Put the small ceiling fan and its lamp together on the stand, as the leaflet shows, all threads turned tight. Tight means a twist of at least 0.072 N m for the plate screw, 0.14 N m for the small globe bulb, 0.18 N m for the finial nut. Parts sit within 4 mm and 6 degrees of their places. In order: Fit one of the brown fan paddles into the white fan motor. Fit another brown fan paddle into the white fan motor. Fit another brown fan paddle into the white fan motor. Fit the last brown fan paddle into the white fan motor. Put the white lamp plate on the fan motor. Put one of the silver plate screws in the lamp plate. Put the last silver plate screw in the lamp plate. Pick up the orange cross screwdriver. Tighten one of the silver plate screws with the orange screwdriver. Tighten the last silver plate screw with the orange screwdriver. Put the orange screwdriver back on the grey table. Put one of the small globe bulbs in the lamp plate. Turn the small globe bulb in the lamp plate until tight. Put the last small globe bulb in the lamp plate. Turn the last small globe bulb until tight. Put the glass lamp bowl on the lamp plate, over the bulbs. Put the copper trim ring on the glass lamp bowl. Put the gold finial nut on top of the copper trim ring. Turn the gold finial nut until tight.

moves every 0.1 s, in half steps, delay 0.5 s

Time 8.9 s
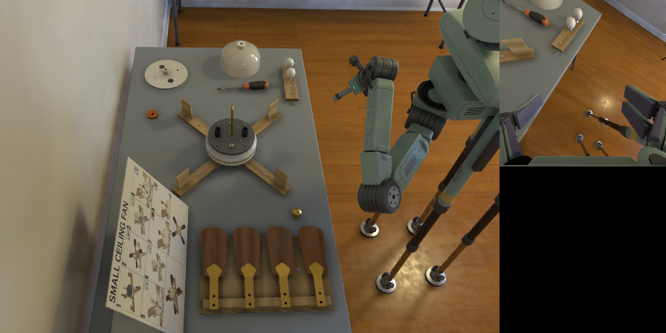C552 R595765538489583554584479550120e601765430

hold
Re517482488
Re548452470
Re568430464
Re576424468
Re576424477
Re577424484
Re576426490
Re574426498
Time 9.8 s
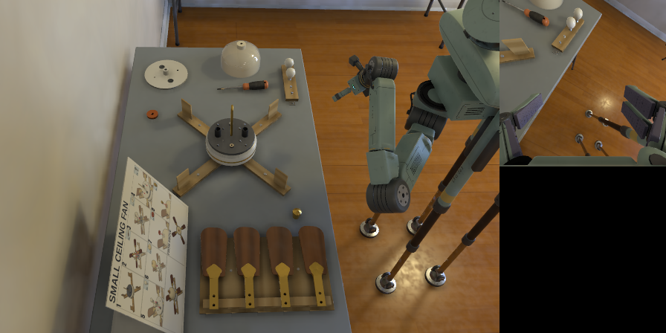C552 R595765538489583554584479550120e605760428

Re553448501
hold
hold
hold
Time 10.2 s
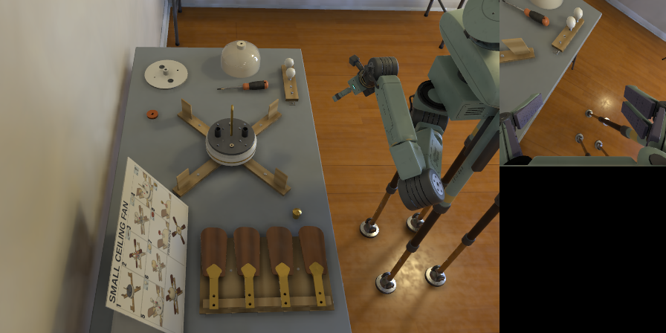C552 R595765538489583554584479550120e621744422

B502497503
B507491508
B513484515
B518477521
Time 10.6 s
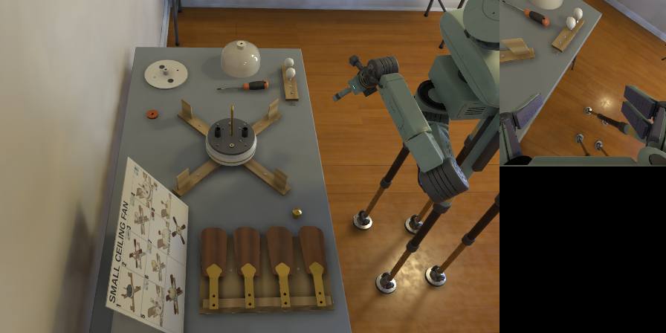C552 R595765538489583554584479550120e632733422

B523471526
B527466530
B530463534
B531462536
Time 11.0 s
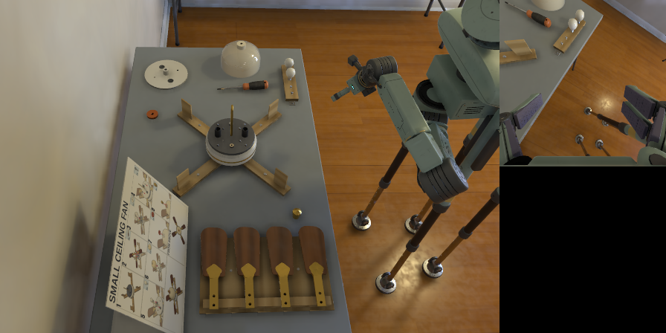C552 R593765539488583554583479551120e632733422

B532460538
B531462535
B530463534
B526468530
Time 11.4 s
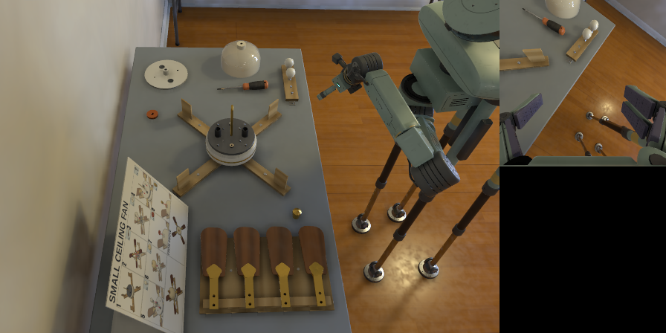C552 R579765541484583553579479557120e628733427

B522472526
B517479520
B512485514
B506493507
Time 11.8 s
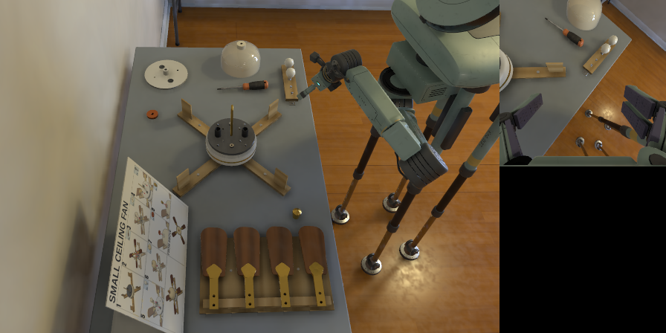C552 R561765541478583551572479566120e621733434

hold
hold
hold
hold
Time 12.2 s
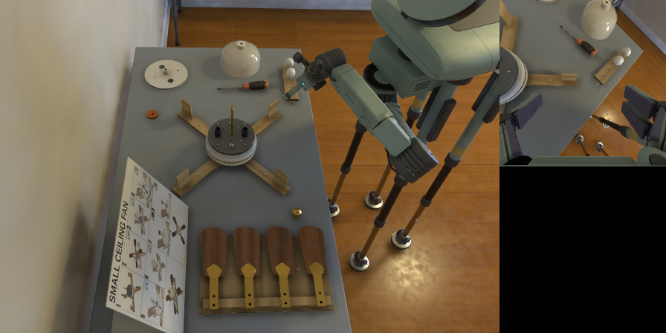C552 R549765541475583549568479571120e616733438

R499500497
R497500488500494500500
R493502472499488497460
R488504447497478496460
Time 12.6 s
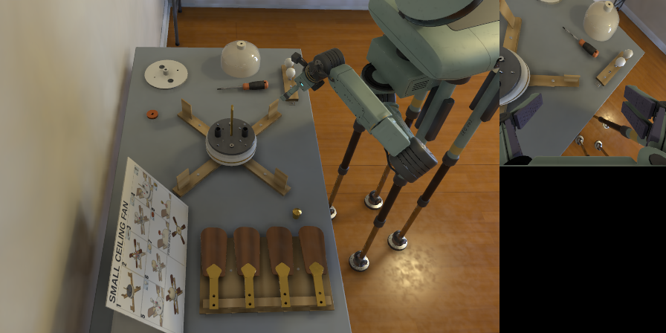C552 R548765540474583549567479571120e616733439

R481504420496468494460
R475506395493456492460
R472508384490450493460
R471510372488444492460
R471512372487444494460
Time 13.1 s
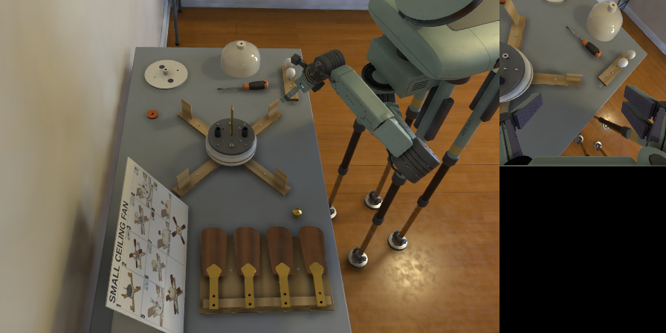C552 R547765537473584548564479574120e618734439

R470514370486444493460e540466528
R471514372485444495500e515480514
R471516371485442495500e496500498
R471518371487442496500e486506493
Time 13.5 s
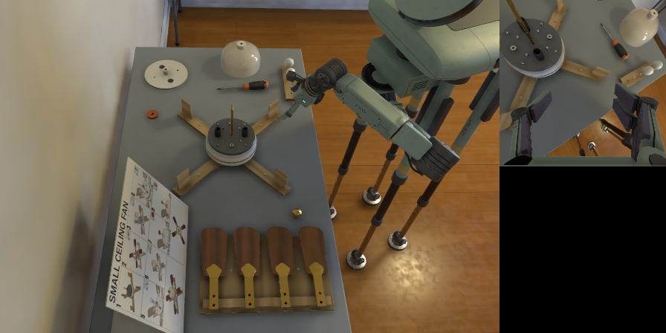C552 R542767517465587535538479590094e633734441

R471520372487444496500e477510489
R471522372488444497500e474496494
R471524375490444497500e469506487
R472526373490444497500e461510484
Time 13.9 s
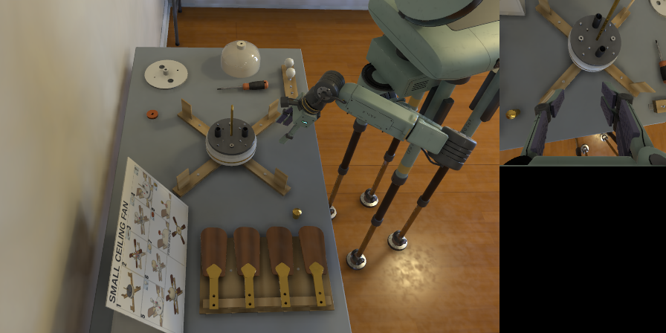C552 R536770490460591512499487599057e642729446

R472530378493446497500e457500488
R471532377495446497500e455492492
R470534379496446500500e451496492
R472534380496448500500e445502489
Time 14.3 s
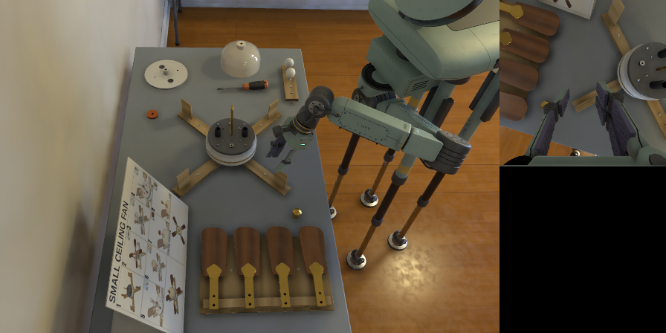C552 R530774463463592489459495591045e638730444

R473536380496450500500
R472538380495448502500
R471540381495448502500
R473538387496452503500
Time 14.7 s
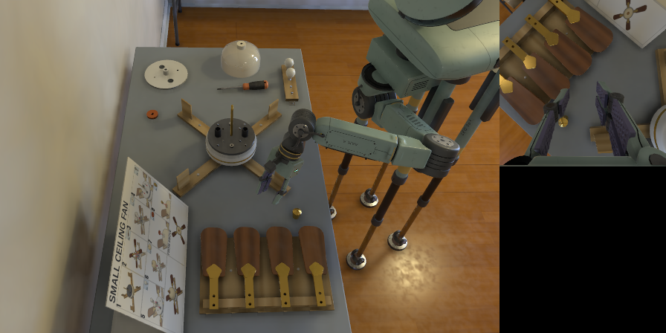C552 R524781433475592471423500564045e627731441

R474536397496456503500
R477532414495462502500
R484520441495474502500
R488514461496484503500
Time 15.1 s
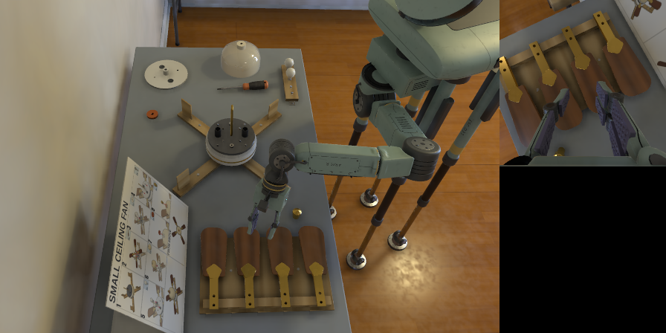C552 R519788411487592463406501535045e617733439

R493506483497492501500
R495502496
hold
hold
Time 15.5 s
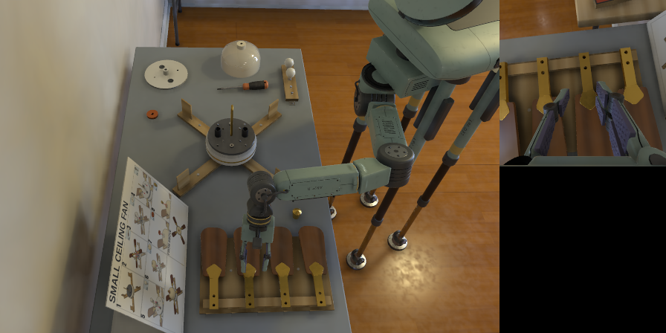C552 R514796389499591459400501504045e602738437

R498504499
R497510496
R495520496
R495528496501500503500
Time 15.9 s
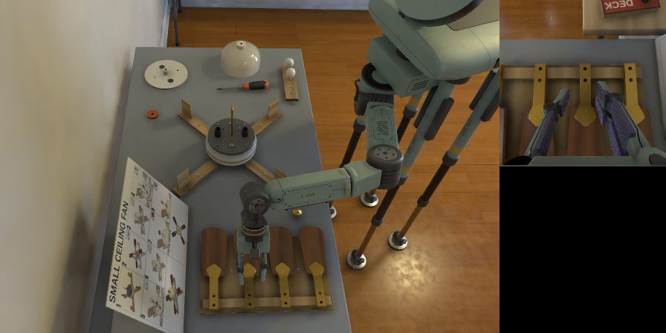C552 R513798384502591458400501496045e598740438

R495536496
R495538496500498500500
R496534498
R498528499
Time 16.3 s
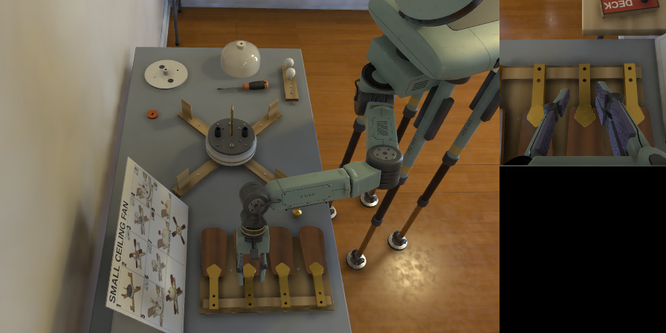C552 R513799384502591458400500496045e598741437

R501518498
R500512500
hold
hold
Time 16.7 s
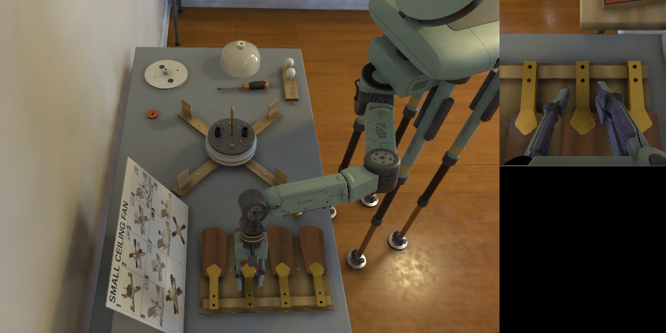C552 R511806383502591458400500495045e596745437

R500500500500500500467
hold
hold
hold
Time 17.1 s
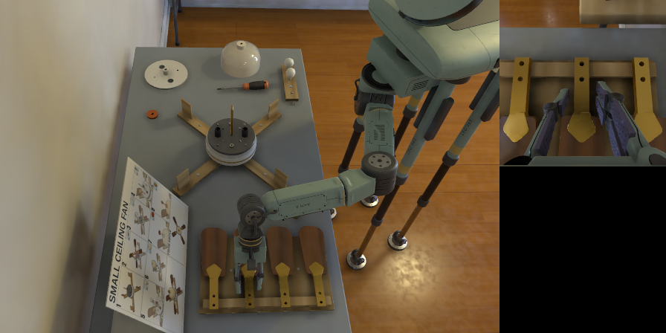C552 R511810383502591458400500495045e596747436

hold
hold
hold
hold
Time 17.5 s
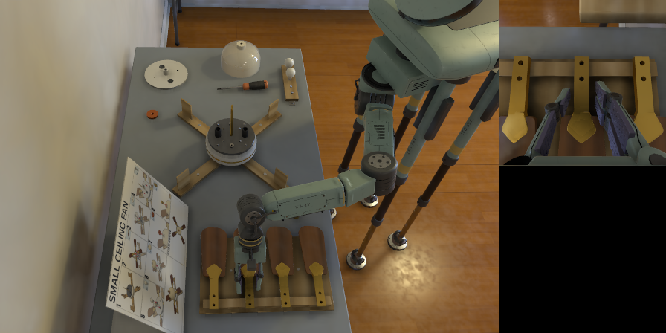C552 R511810383502591458400500495038e596747436

hold
R500496500
R500488500
R500474500
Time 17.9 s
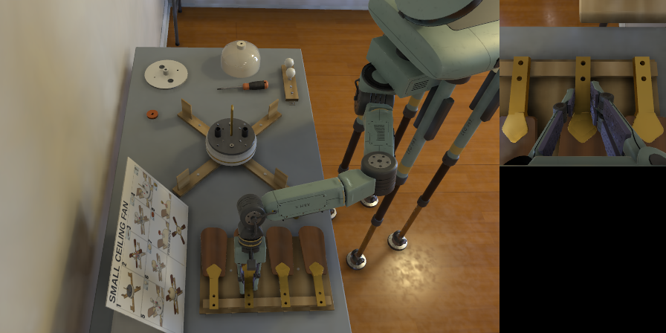C552 R511810383502591458400500495024e596747436

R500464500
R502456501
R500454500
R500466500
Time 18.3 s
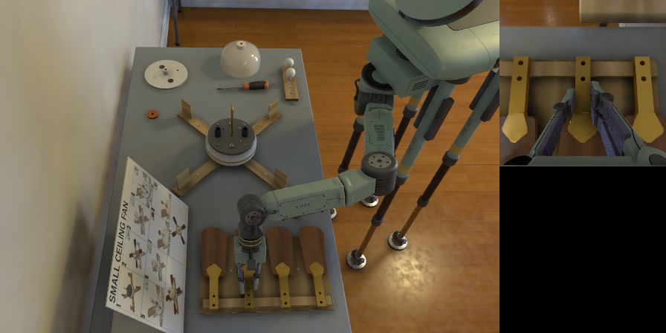C552 R511810383502591458400500495023e596747436

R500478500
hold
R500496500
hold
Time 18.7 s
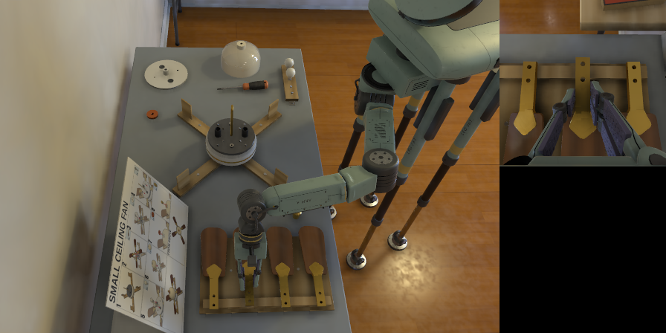C552 R512803383502591458400500495025e596743437

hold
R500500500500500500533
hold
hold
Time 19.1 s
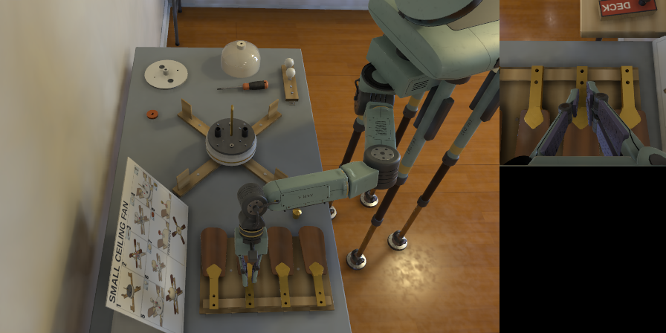C552 R512798383502591458400500495012e596741438

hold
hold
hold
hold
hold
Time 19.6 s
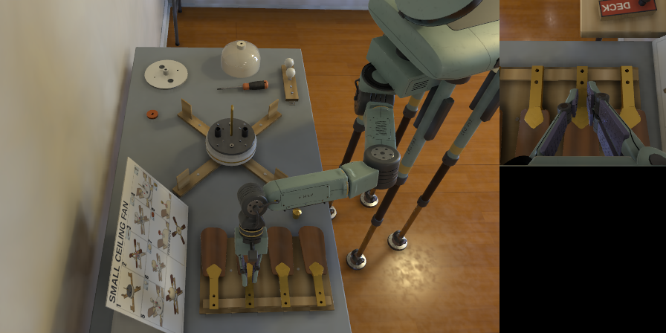C552 R512798383502591458400500495018e596741438

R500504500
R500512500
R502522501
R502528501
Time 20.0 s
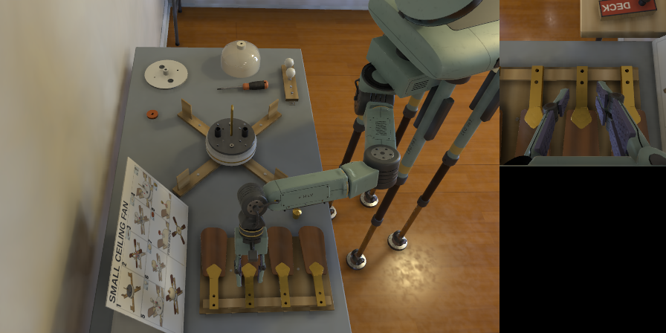C552 R512798383502591458400500495045e596741438

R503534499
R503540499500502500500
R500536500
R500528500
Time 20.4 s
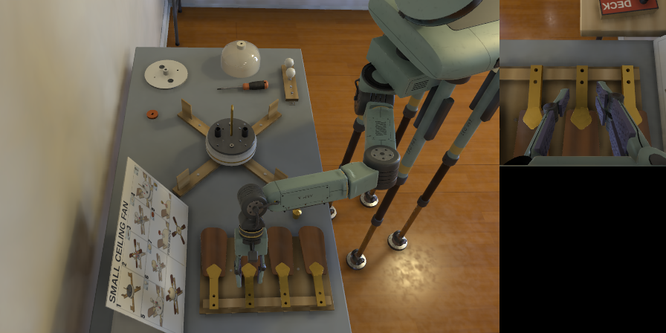C552 R512799383502591458400500495045e596741438

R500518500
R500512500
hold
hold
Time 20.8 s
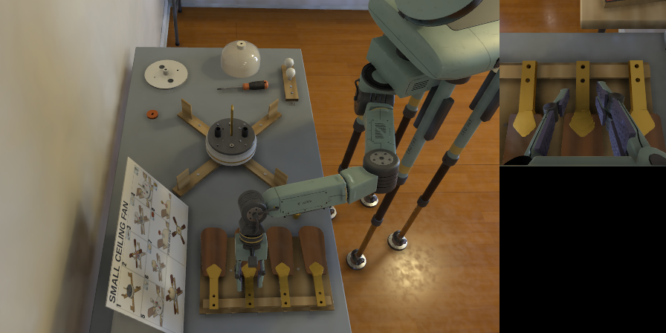C552 R512807383502591458400500496045e597744437

R500500500500500500467
hold
hold
hold
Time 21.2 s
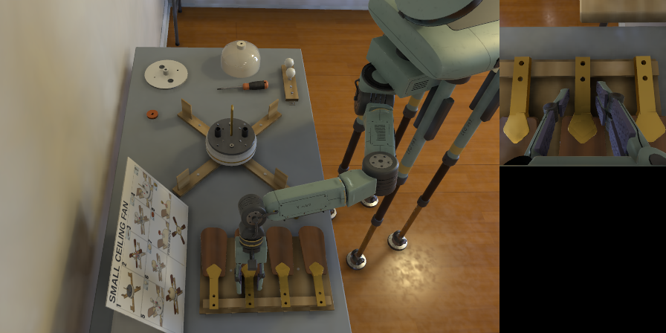C552 R512810383502591458400500496045e597747436

hold
hold
hold
hold
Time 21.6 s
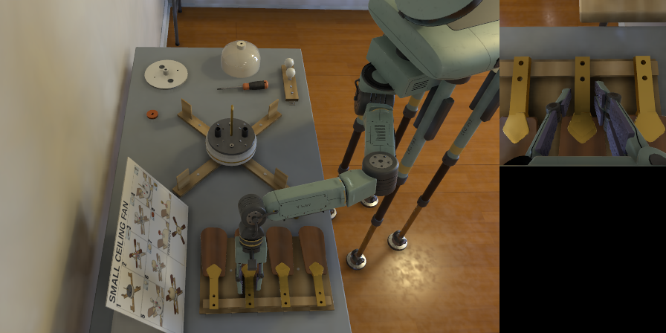C552 R512810383501591458400500496035e597747436

hold
R500496500
R500490500
R500476500
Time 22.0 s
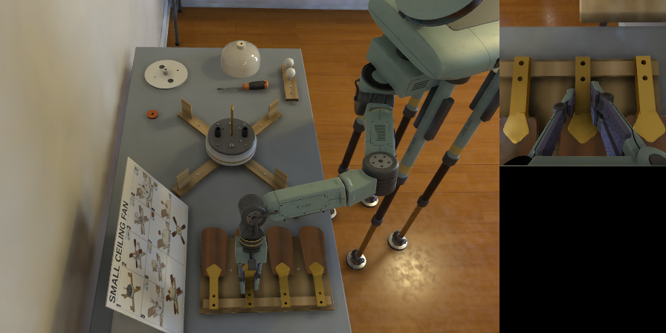C552 R512810383501591458400500496024e597747436

R500464500
R502454501
R502454501
R500462500
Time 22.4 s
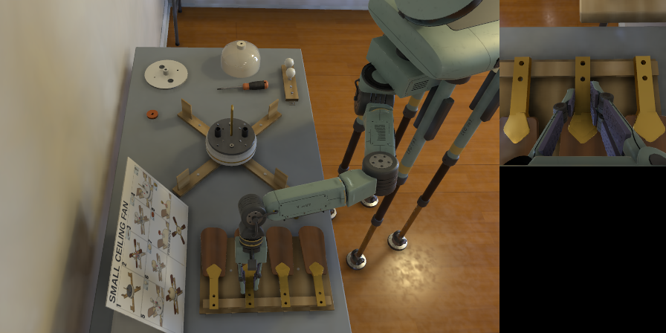C552 R512810383502591458400500496023e597746436

R498476499
R500490500
R500496500
hold
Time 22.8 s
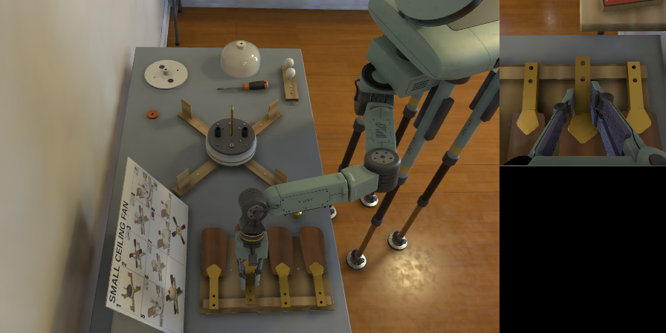C552 R512802383501590457400500496023e597743437

hold
R500496513
R501492530500504500500
R503484555500508500500
